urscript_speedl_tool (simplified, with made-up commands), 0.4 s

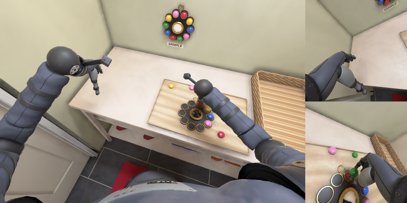R 277 621 423, 1 100 1, 79 -1 61, 16, tips 15 25 124, 15 68 125, 7 43 67, -9 40 59, -21 41 54. L -230 433 390, 0 100 0, 13 0 -99, 96, tips 15 12 123, 21 -106 124, 4 -106 125, -13 -107 122, -28 -104 102. Camera 1480, 0 83 55, 100 0 0

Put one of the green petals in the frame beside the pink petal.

right: speedl(in_tool([-0.152, -0.172, -0.001, 0.01, 0.01, -0.71]), a=5)
right: rq_move(253)
right: set_thumb([0.000, 0.000, 0.000])
right: set_index([0.000, 0.000, 0.000])
right: set_middle([0.000, 0.000, -0.008])
right: set_ring([0.000, 0.002, -0.005])
right: set_little([-0.003, 0.002, -0.007])
left: speedl(in_tool([0.000, 0.000, 0.000, 0.00, 0.00, 0.00]), a=5)
left: rq_move(0)
left: set_thumb([0.000, 0.000, 0.000])
left: set_index([0.000, 0.000, 0.000])
left: set_middle([0.000, 0.000, 0.000])
left: set_ring([0.000, 0.000, 0.000])
left: set_little([0.000, 0.000, 0.000])
